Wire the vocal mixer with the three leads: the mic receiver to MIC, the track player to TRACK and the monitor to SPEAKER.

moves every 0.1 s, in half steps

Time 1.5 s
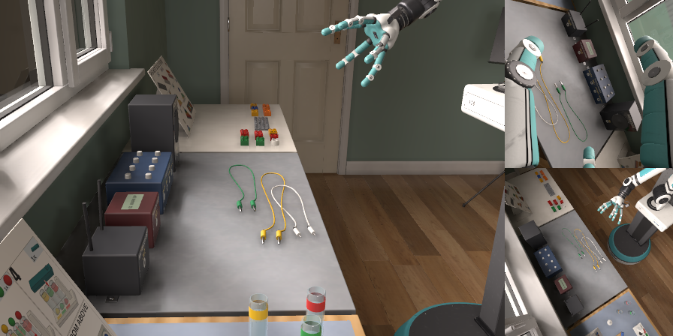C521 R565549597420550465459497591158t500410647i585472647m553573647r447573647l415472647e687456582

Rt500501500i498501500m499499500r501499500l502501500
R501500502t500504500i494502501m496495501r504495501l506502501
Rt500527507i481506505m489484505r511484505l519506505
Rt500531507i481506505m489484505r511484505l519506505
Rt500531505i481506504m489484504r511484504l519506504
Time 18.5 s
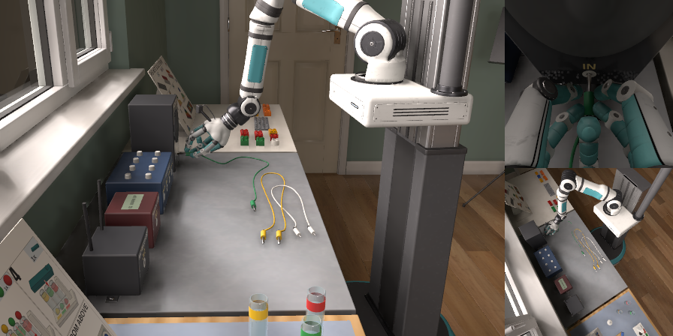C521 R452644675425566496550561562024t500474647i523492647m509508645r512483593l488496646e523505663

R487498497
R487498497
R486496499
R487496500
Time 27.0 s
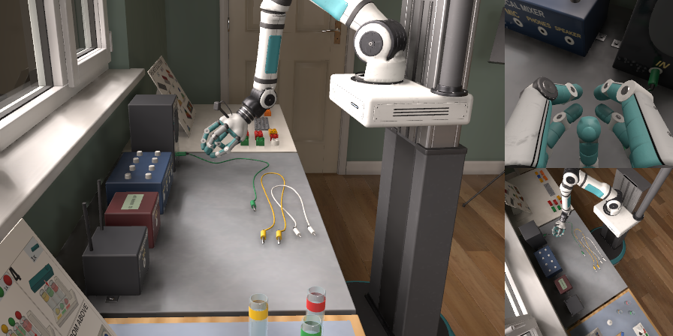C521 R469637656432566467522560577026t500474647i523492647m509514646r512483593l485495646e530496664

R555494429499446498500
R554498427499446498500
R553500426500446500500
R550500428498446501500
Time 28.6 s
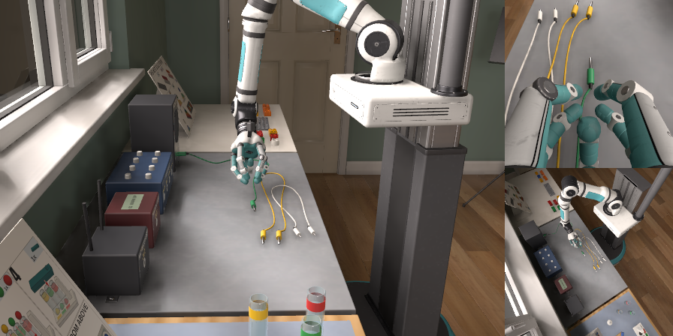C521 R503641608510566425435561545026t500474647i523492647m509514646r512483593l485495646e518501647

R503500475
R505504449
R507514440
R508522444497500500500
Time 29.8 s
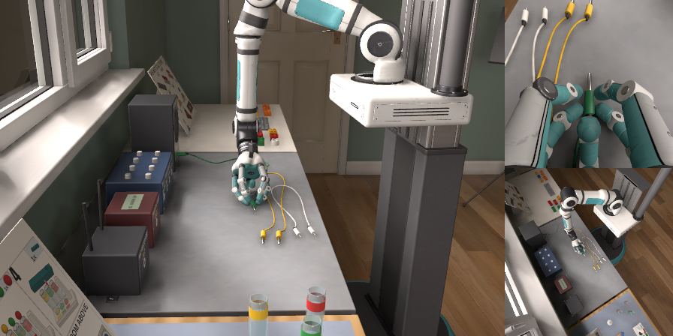C521 R504652593510565424435562544026t500474647i523492647m511511646r512483593l486494646e510511638

Rm492496499l507506499
Rm488488490l515507490
Rm489489490l514507490
Rm490491491l511507491
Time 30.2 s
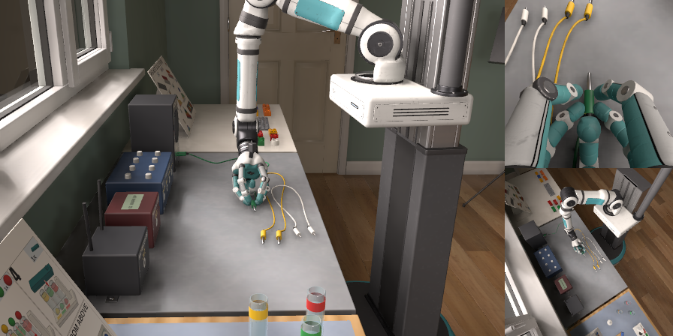C521 R504653593510565425435562544024t500474647i523492647m509509645r512483593l489494645e510511638

Rm490493492
Rm490493493
hold
Rl510507493
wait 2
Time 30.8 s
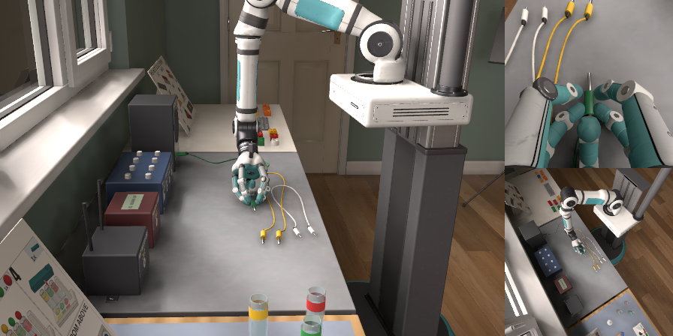C521 R504653593510565425435562544024t500474647i523492647m509509645r512483593l489495645e510511638

R500486500
R500474500
R503460500
R503454500
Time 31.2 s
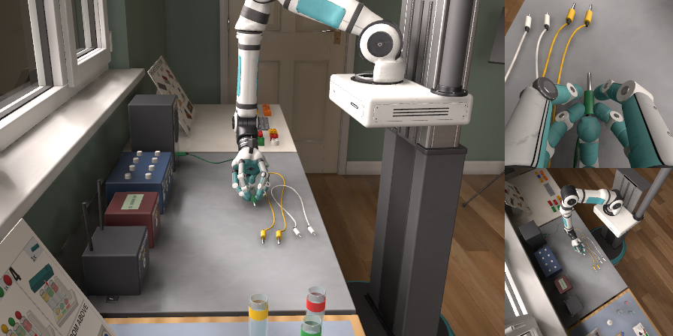C521 R504649593510565425435562544024t500474647i523492647m509509645r512483593l489495645e512506637

R501468502
R500488500
hold
hold
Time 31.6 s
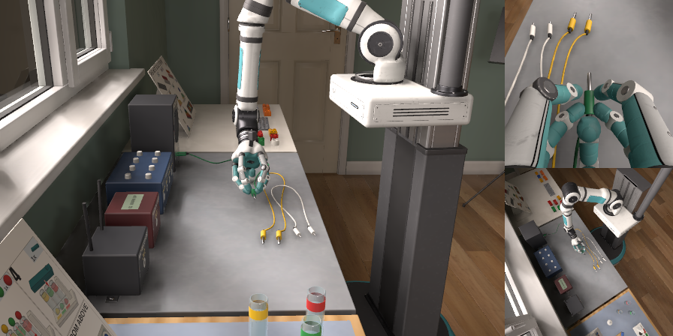C521 R504644593510565425435562545024t500474647i523492647m509509645r512483593l489495645e514503637

R501488507500514500500
R496480514500530500500
R491478523500542500500
R484480531502548499500
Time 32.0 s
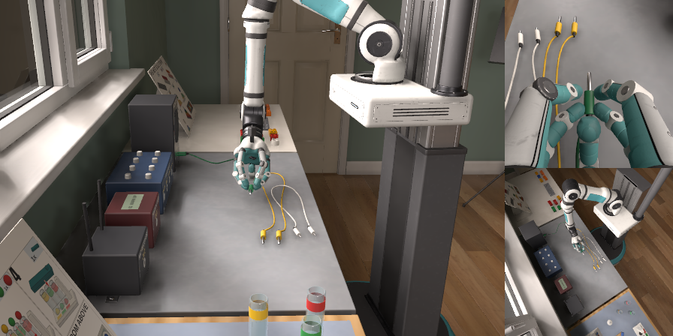C521 R502641595496565424445562556024t500474647i523492647m509509645r512483593l489495645e517499640

R478484536503552500500
R475488539501552502500
R472492541500552500500
R469494544500552500500
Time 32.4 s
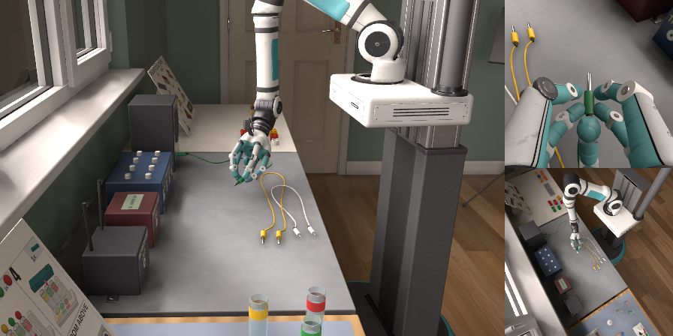C521 R496638604468566432470561573024t500474647i523492647m509509645r512483593l489495645e521495645

R466496544501552502500
R465496542501550502500
R463498543500550500500
R460500546502552499500
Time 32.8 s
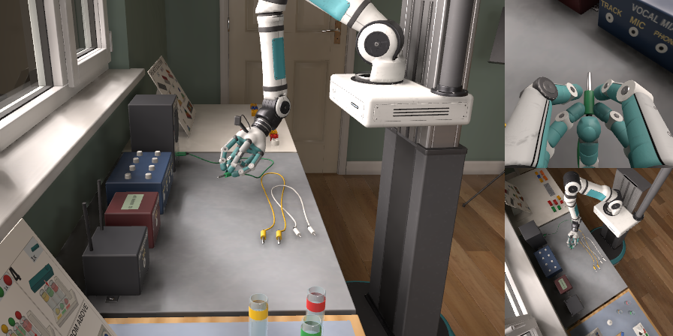C521 R487638614445566449500561579024t500474647i523492647m509509645r512483593l489495645e522495646

R456502544503552500500
R453504541501552502500
R448508540500550500500
R444508538500550500500
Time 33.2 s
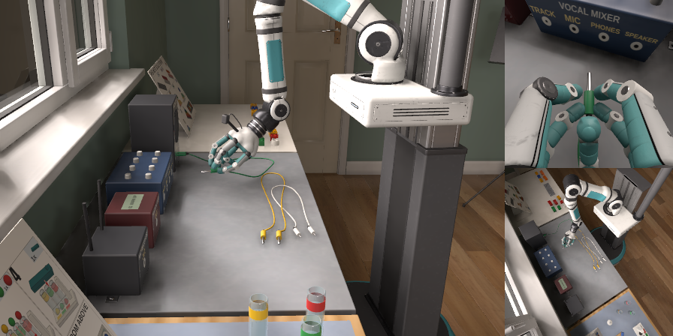C521 R476639624431567473529561574024t500474647i523492647m509509645r512483593l489495645e519496642

R440512534503548500500
R438514528503542500500
R438516519500528500500
R445516512500514500500
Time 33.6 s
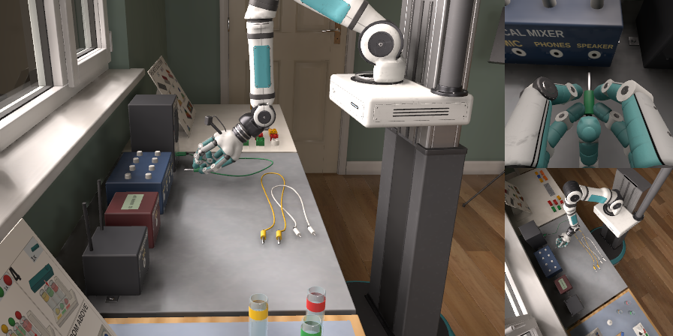C521 R463642631426567494550560562024t500474647i523492647m509509645r512483593l489495645e515499634

R467512504
R487502500
hold
hold
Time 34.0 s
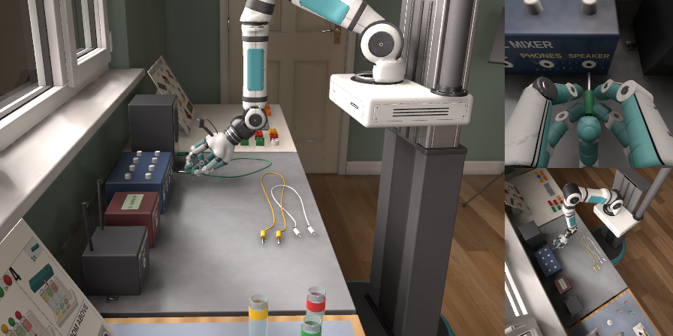C521 R458644632426567496551560561024t500474647i523492647m509509645r512483593l489495645e514501633

R496498498501500502500
R489498499
R487498500
R489498499
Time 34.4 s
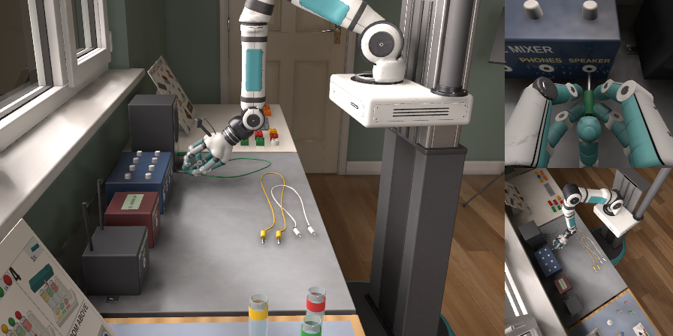C521 R456644632426567497551560562024t500474647i523492647m509509645r512483593l489495645e514501632

R490498500
R490498500
R487498500
R487498500
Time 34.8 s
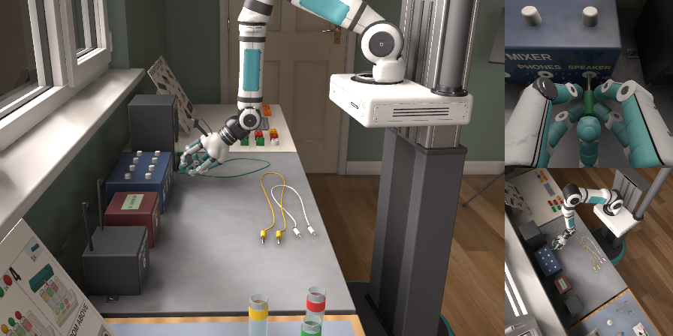C521 R454644631426567496551560562024t500474647i523492647m509509645r512483593l489495645e514501632

R487498500
R487496500
R484496500
R484496500
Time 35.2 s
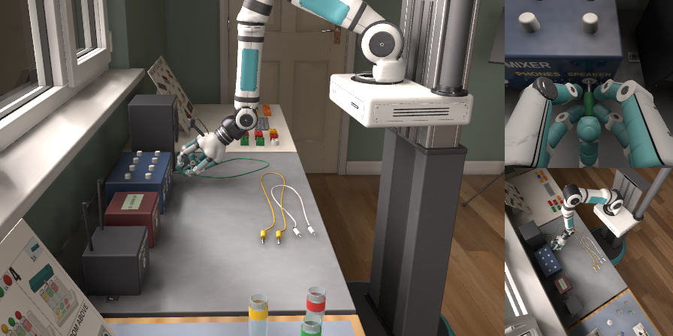C521 R451644631426567496551560562024t500474647i523492647m507511645r512483593l488496645e514501631

R487496500
R496496501
R501496502
R504498502
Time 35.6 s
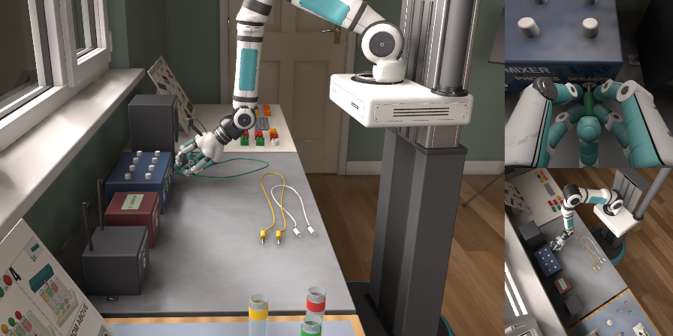C521 R450644631426567496551560562024t500474647i523492647m508511645r512483593l488496645e514501631

hold
R503500500
hold
hold
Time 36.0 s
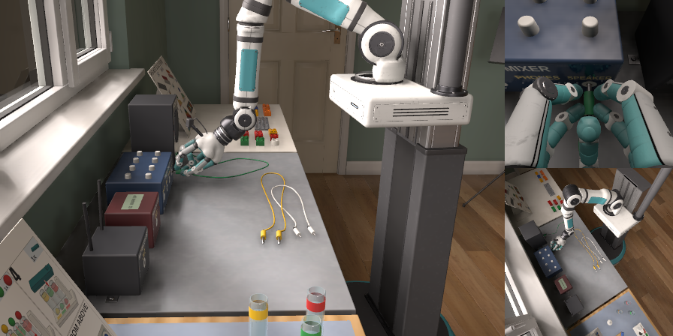C521 R450644631426567496551560562024t500474647i523492647m508510645r512483593l488496645e513502631

Rm503504500l495498500
Rm505506500l492498500
Rm505507500l492498500
hold
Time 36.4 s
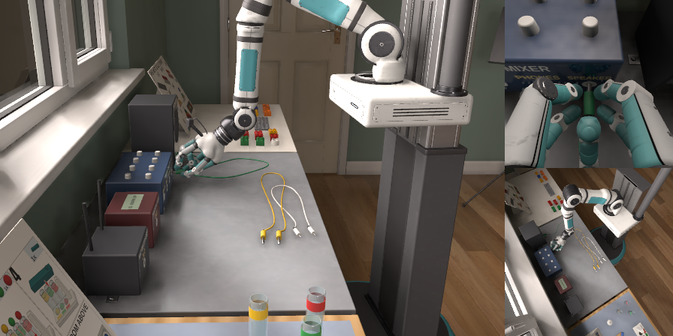C521 R450644631426567496551560562028t500474647i523492647m512514645r512483593l483494645e513502631

Rm499500501l500500501
Rm497498501l503501501
Rm497497501l504501501
Rl503501501
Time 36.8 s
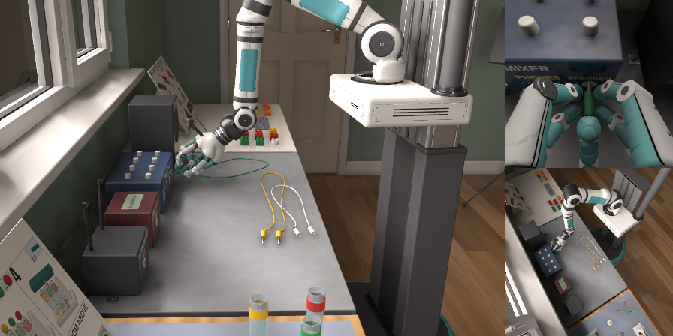C521 R450644631426567496551560562027t500474647i523492647m510514646r512483593l483494646e513502631

Rm499498501
hold
hold
R508496501500502500500
R514496501
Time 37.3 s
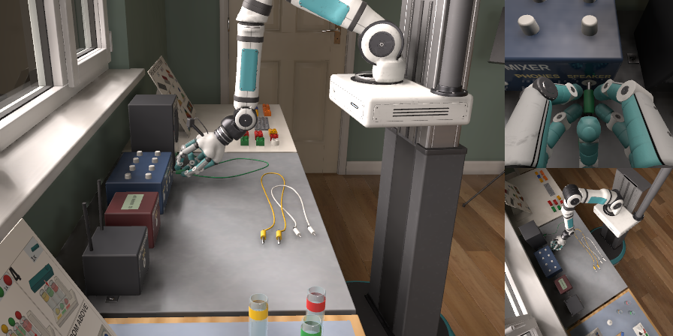C521 R451644631426567497551560561026t500474647i523492647m510513647r512483593l484495647e514501631

R516500500
R514502501
R510502502
R504500502498500501500
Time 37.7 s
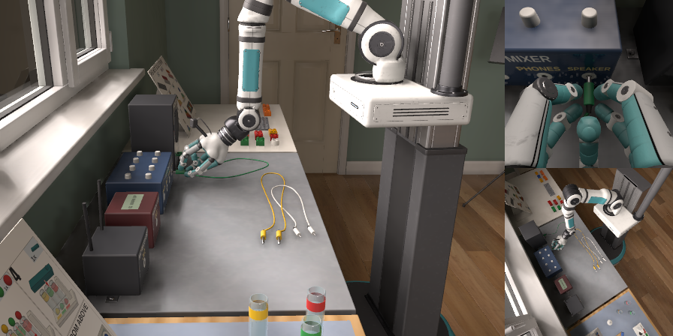C521 R454644632426567497551560561026t500474647i523492647m510513647r512483593l484495647e514501631

hold
hold
Rm495494499l508503499
Rm494493498
Rm494492497l509503498
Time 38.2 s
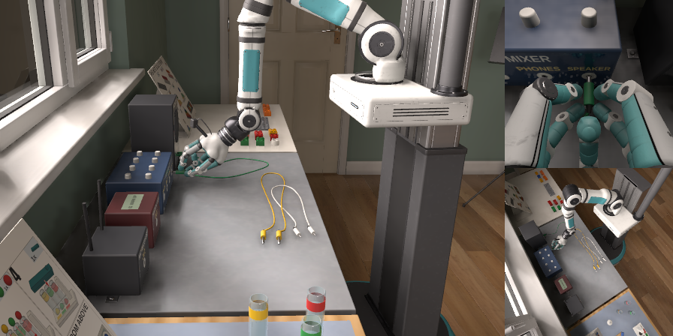C521 R454644631425566497551561561023t500474647i523492647m507510647r512483593l489496647e513502632

Rm495493497l508503497
Rm493490495l512504495
Rl512504494
Rm491489493l514505492
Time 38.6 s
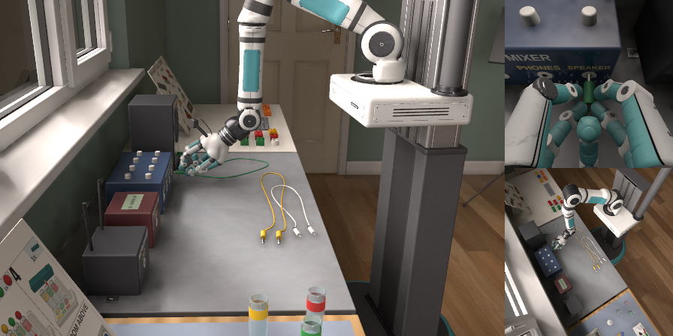C521 R454644631425567497551560561022t500474647i523492647m506507647r512483593l491496647e513502632

Rm489487489l515507489
Rm488488489
Rl515509489
R498498501500500500500
hold
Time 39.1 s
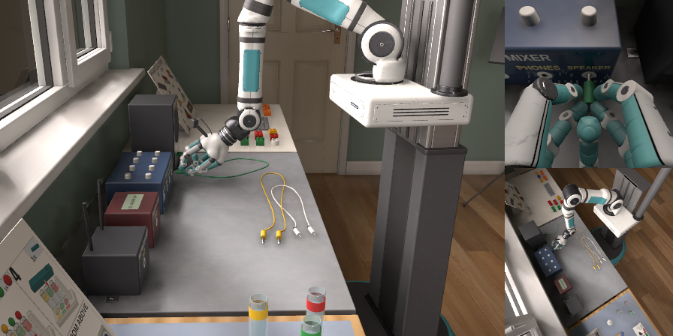C521 R454644632426567497551560561021t500474647i523492647m506506647r512483593l492496647e513502632

hold
R494498499
R492498499
R490496500
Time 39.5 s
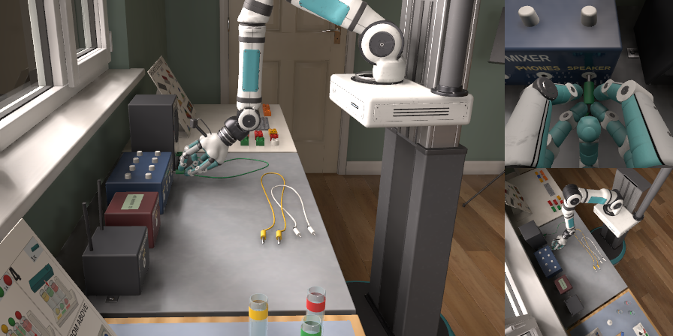C521 R454645631426567497552560561022t500474647i523492647m506508647r512483593l492497647e513502632

R490496500
R484496500
R482496500m495492495l508501495
R479496499m494487491l513501492
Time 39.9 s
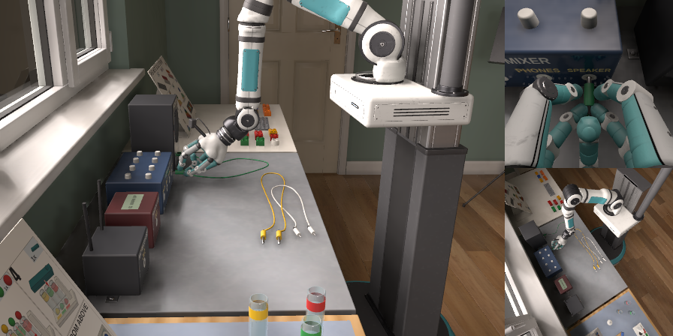C521 R453644631426567497552560561022t500474647i523492647m505509647r512483593l490499647e514501631

R474496500m493484490l517500490
R472496500m495483489l518499489
R472496500m496483489l518498489
Rm494484489
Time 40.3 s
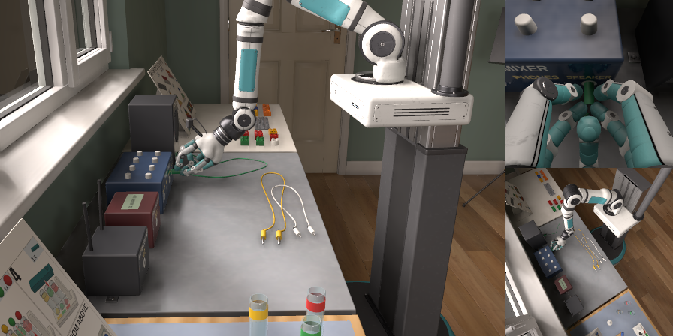C521 R450645631427568497552560561021t500474647i523492647m506506646r512483593l492496645e513502631

hold
R494494499
R503496500
R504496502
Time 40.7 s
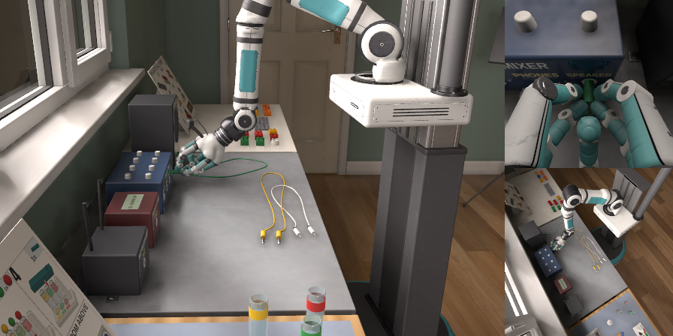C521 R451645631426567497552560561022t500474647i523492647m508504645r512483593l494493645e513502631

hold
hold
Rm504507501l492499501
R500494500
Rm504507501l492498501
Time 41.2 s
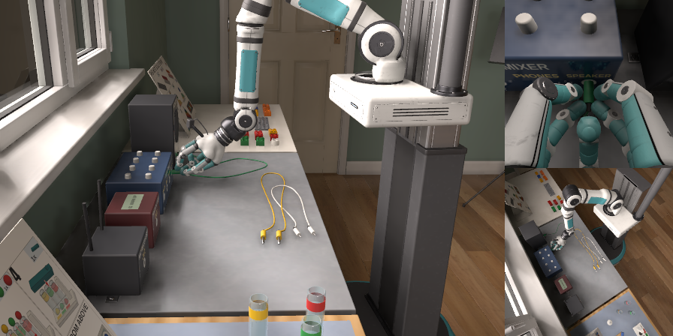C521 R451644631425567497551560561023t500474647i523492647m510507645r512483593l490492645e513502631

Rm505507500l492497500
Rm501504500l496500500
Rm498502501l498503501
hold
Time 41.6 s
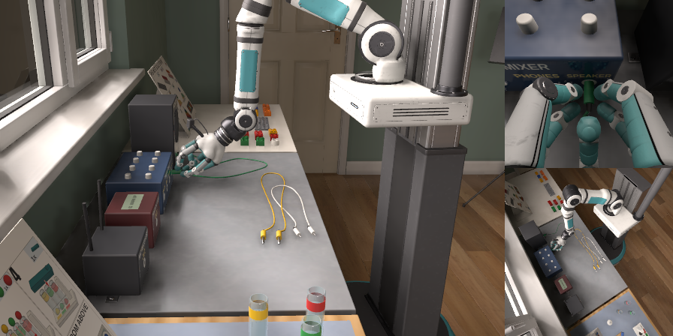C521 R451644631426567497551560561027t500474647i523492647m513512645r512483593l484491645e513502631

Rm497500501l501503501
hold
hold
R525482487500496500500
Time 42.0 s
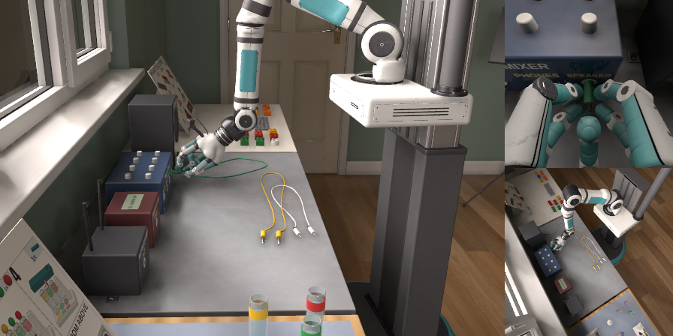C521 R451645631426567497551560561026t500474647i523492647m510513646r512483593l485494647e513502631

R554468471500488500500
R568468454500472503500
R570476440500458503500
R568482431498452501500
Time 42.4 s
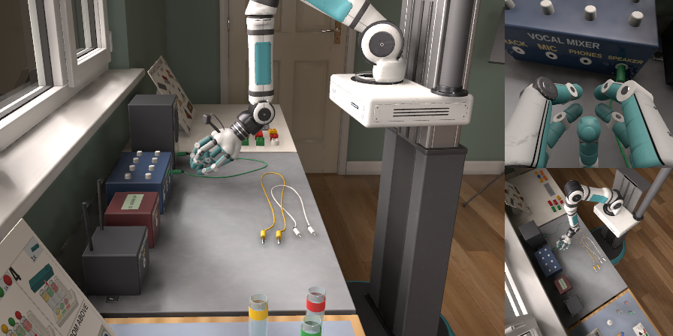C521 R466638620428566480536561571026t500474647i523492647m510513646r512483593l485494646e517496631

R565486428498450501500
R564490427498448501500
R561494426498446501500
R560496425498446501500
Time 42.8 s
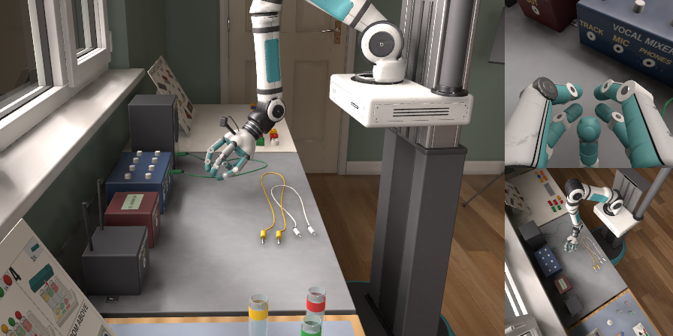C521 R479636603439565455506561579026t500474647i523492647m510513646r512483593l485494646e518494632

R560498425497446500500
R557498425497446500500
R554500427498446501500
R553502426498446501500
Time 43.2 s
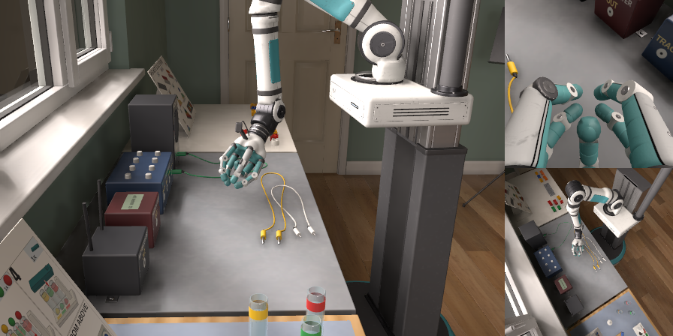C521 R492636586461565435475561575026t500474647i523492647m510513646r512483593l485494646e518494628

R553504426497446500500
R550506425499446498500
R547508428499446498500
R544510433497448500500
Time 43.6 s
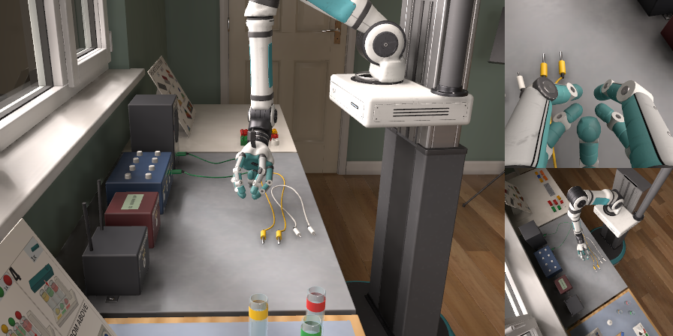C521 R503638570489564424449562560026t500474647i523492647m510513646r512483593l485494646e516496619

R539510440497452500500
R530514455498460501500
R522516469500470500500
R511510485499484498500
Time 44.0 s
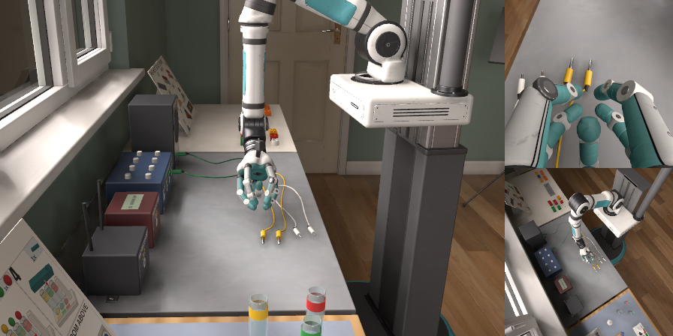C521 R509641561510564424435562544026t500474647i523492647m510513646r512483593l485494646e514499611

hold
hold
R501498502
R502498496
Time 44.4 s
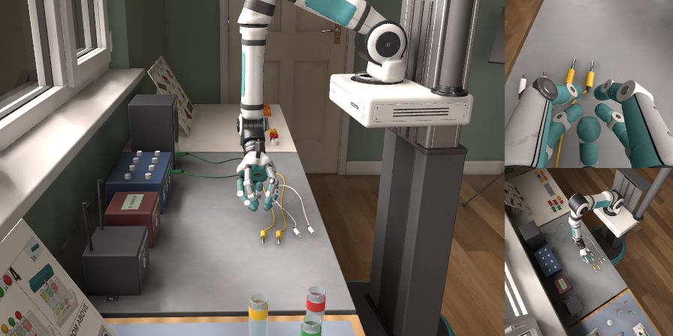C521 R509641560510563423435563543026t500474647i523492647m510513646r512483593l485494646e514500610

R504502476
R507506455
R510516446
R511524447
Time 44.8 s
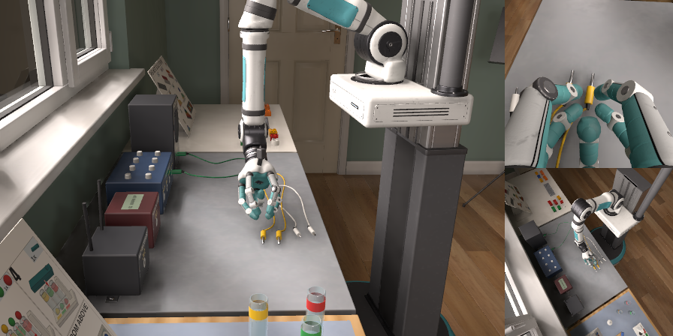C521 R510644551511564424435563543026t500474647i523492647m510513646r512483593l485494646e514502603

R508532462
R505536481
R502532493
R502524499
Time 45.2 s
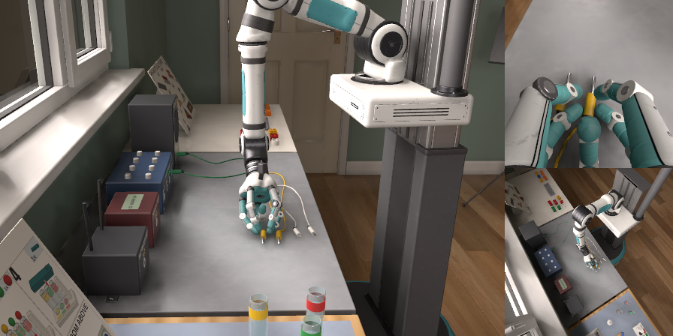C521 R511651546510563423435563543026t500474647i523492647m510513646r512483593l485494646e512509597

R501514502501500502500
hold
R501500502m498503501l498503501
Rm497505502l496505501
Rm492496499l506507499
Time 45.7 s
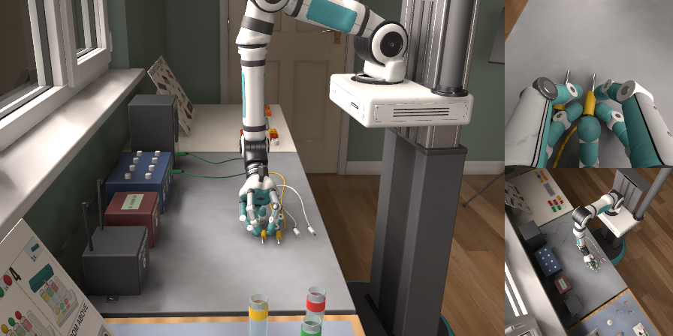C521 R511652546510564424435562543025t500474647i523492647m510511646r512483593l486493646e512511596

Rm488488490l515508490
Rm489489490
Rm490492491l511507491
hold
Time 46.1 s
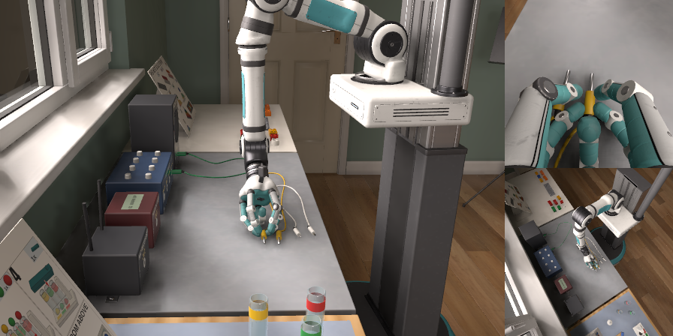C521 R511653546510564424435562543024t500474647i523492647m509509645r512483593l489494645e512511596

Rl509507493
Rl509507494
hold
hold
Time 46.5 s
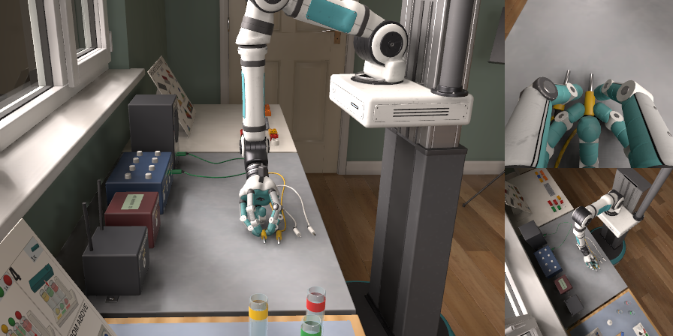C521 R511653546510564424435562543024t500474647i523492647m509509645r512483593l489495645e512511596

hold
R501486502
R501474502
R501460502
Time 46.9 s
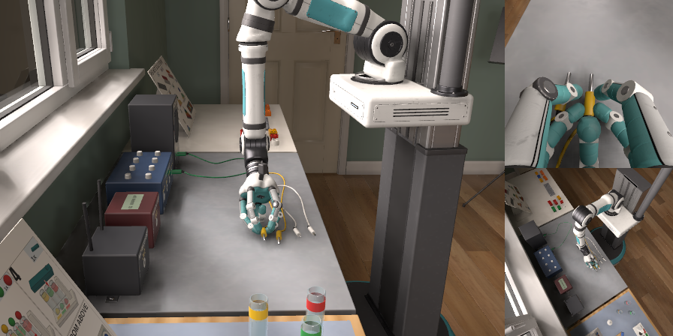C521 R511650546510564424435562544024t500474647i523492647m509509645r512483593l488495645e513508597

R503454503
R501466502
hold
hold
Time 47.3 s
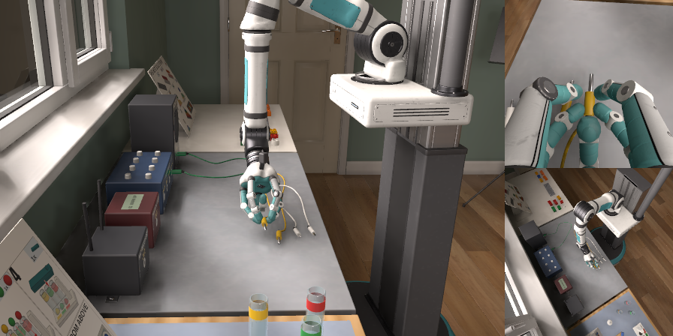C521 R511644546510564424435562544024t500474647i523492647m509509645r512483593l488495645e515502597

hold
R498488510500514500500
R492478519500530500500
R487476534500542500500
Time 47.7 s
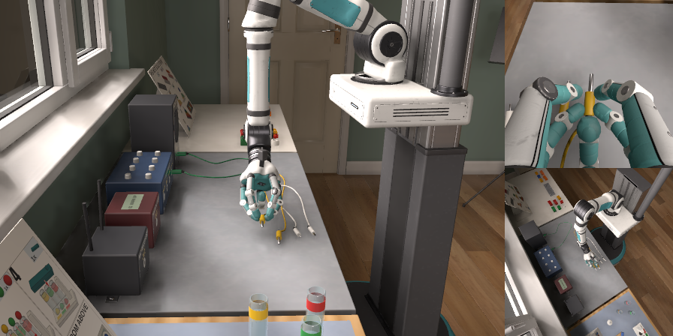C521 R510642547505564423438562548024t500474647i523492647m509509645r512483593l488495645e516500599

R480480545500548500500
R471484553500550500500
R466488556500550500500
R464492560500550500500
